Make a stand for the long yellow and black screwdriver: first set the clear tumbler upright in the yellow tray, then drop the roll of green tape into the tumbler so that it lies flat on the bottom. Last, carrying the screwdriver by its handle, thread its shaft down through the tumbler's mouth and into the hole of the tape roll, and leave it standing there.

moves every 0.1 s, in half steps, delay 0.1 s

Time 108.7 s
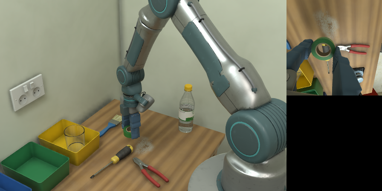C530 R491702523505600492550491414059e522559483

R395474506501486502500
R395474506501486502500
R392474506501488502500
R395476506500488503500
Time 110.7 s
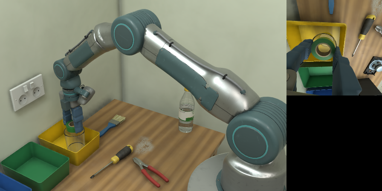C530 R440699526506600494569491428059e498582478

R503504500498500501514
hold
R503498497
hold
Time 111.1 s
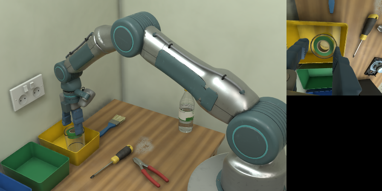C530 R440701526506600493569491428074e497584478

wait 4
R504496499
hold
hold
hold
R507482496498498501497
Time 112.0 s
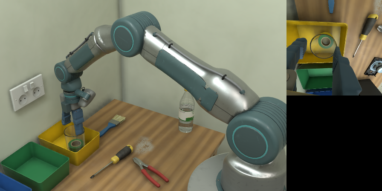C530 R440701526506600493569491428073e497583478

R516470494497498503492
R545474491497496505500
R575492483494496508491
R597506481494496508500
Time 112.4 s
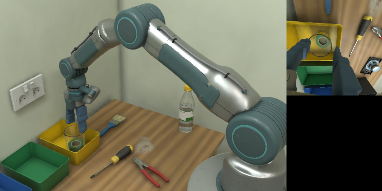C530 R446697525503600492571492430062e500578478

R602514478494496505496
R602520478495496504500
R600522478495496504496
R594522480495496504500
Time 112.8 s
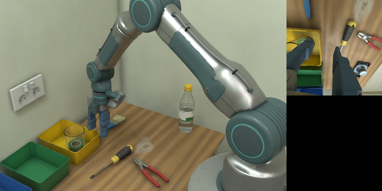C530 R466701521499599488573492432054e510567480

R584522481495498504496
R566520485495498504500
R551520488495496504500
R533518493495496504500
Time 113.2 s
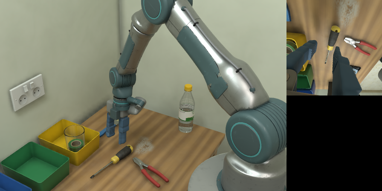C530 R482706518496599485575493434050e517563484

R519514494497498503500
R507508496
R503502497500500500497
hold
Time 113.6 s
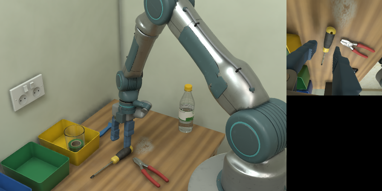C530 R485709517494598483576493435050e519565486

hold
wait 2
R502512499
R502528499
R502542499498500501500
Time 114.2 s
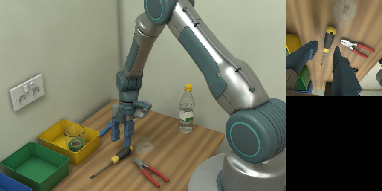C530 R485710517494598483576493435047e519565486

R500544500
R500542500
R502538499501500502500
R500530500
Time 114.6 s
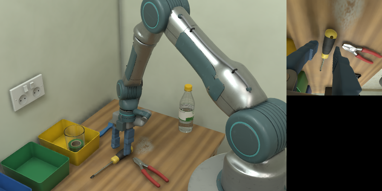C530 R485719517494598482576492435047e517573490

R500520503
R498510501
hold
hold
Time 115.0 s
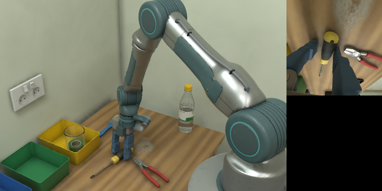C530 R485724517494598482576493435047e515577492

R503496500500500500460
R503496500500500500460
R502498499500500500460
R503498497500500500490
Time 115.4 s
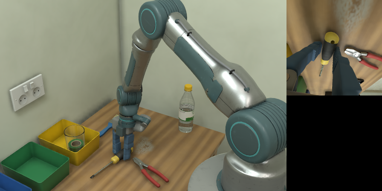C530 R485724518494598482576493435034e515577492

R502496499500500500490
R502496499500500500490
hold
hold
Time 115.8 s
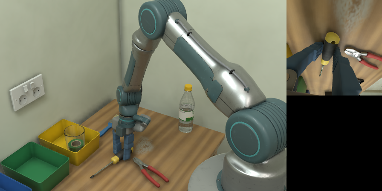C530 R484724517494598482576493435033e515577491

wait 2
R503478497
R504454499502500499500
R504428502510498494500
R504416502521496485500
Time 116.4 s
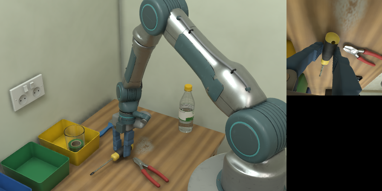C530 R485719518495598483576493435033e516573490

R501408504527496479500
R498408507530496477500
R491412511532496476500
R485414513532496476500
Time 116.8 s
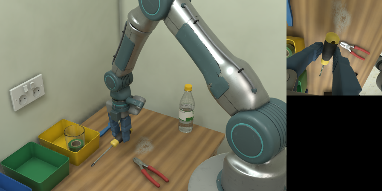C530 R485701519508600503577495436033e516559478

R475418516532496476500
R467420520533496477500
R460424524535496476500
R453428525535496476500
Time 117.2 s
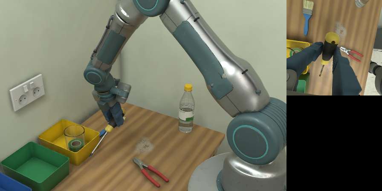C530 R479685523524594525578496437033e512552467

R445432528533496477500
R438436529533496477500
R434436530532496476500
R429434531530496477500
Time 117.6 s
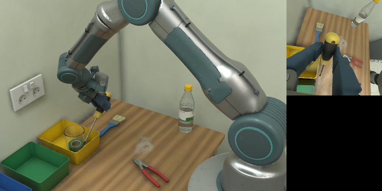C530 R467671529538580546579498439033e504555460

R426434534531494478500
R426436534530494480500
R435448529530494480500
R451464523528496481500
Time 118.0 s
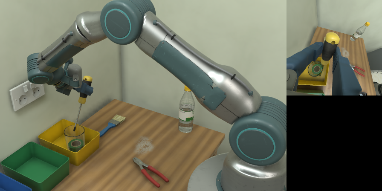C530 R451658536548562562580498440033e494566457

R472482513525496484500
R487492506520496486500
R497498503514496488500
R501500502509498492500
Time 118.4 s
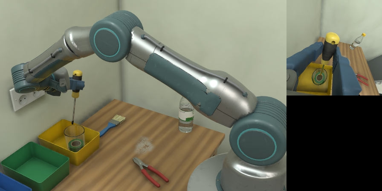C530 R445655538552546572582498442033e487576456

hold
hold
hold
R506516500498500501500
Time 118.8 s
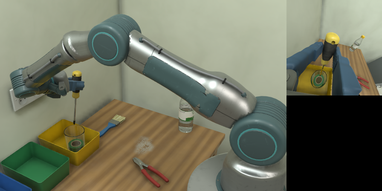C530 R445656539553543573582497442033e485579456

R510536505497500503500
R512556508495500504500
R511564509494500505500
R509568508494500505500
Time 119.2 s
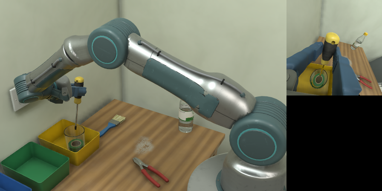C530 R447664540552545572582497442033e485582457

R509566508492500506500
R512560511489500509500
R513552512486500512500
R515542514483498514500
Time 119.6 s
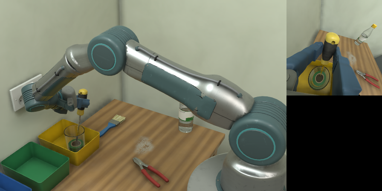C530 R448678542550552569582498442033e484588461

R513534512480498514500
R511524509482500513500
R509518508486500512500
R507510505491500508500
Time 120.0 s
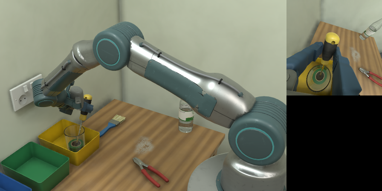C530 R450686545545564562582498443033e487586465

R505506503495500504519
R504502502498500501500
hold
hold
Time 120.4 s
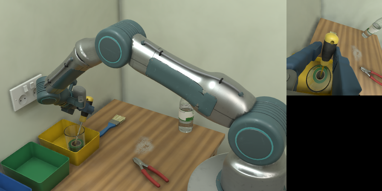C530 R451687546543568560582498443045e488586467

hold
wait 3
R498484486
R494470474
R484446463500500500500
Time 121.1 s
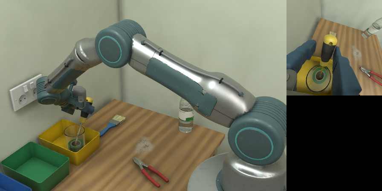C530 R451687545543568560582498443052e488585466

R479430460
R475418458
R475420458
R481436466
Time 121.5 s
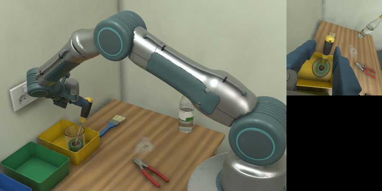C530 R446674537543568560582498443052e488577460

R488454476
R497476490
hold
hold
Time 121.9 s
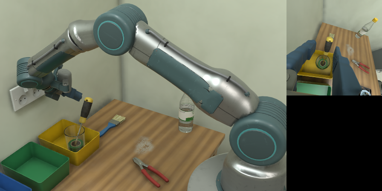C530 R443664533543568560582498443052e489572456

R503498497
hold
hold
hold
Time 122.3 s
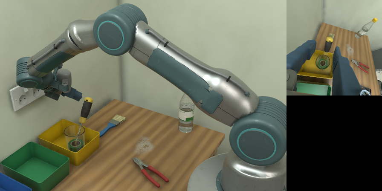C530 R443664532543568560582498443052e489572456

hold
hold
hold
hold
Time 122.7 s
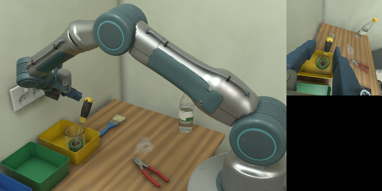C530 R443664532543568560582498443052e489572456

hold
hold
hold
hold
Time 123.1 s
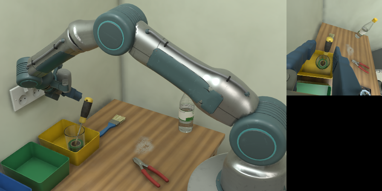C530 R443664532543568560582498443052e489572456

done
